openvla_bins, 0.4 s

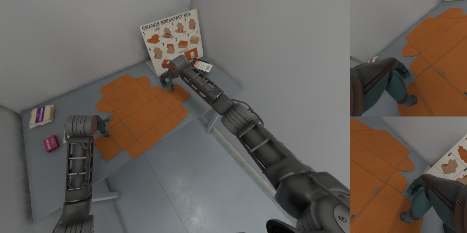R -42 -181 787, 11 55 83, -68 -57 47, 60, tips 14 9 124, 21 84 125, 4 84 125, -12 85 122. L -356 71 636, 4 59 81, 60 63 -49, 60, tips 15 -9 124, 21 -84 126, 4 -84 125, -12 -85 122. Base. Camera 1435, 0 -49 -87

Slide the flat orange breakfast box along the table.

128 130 131 128 128 128 161 128 128 128 128 128 128 128 128 128 128 128 128 128 130 131 128 128 128 160 128 128 128 128 128 128 128 128 128 128 128 128 128 128 128
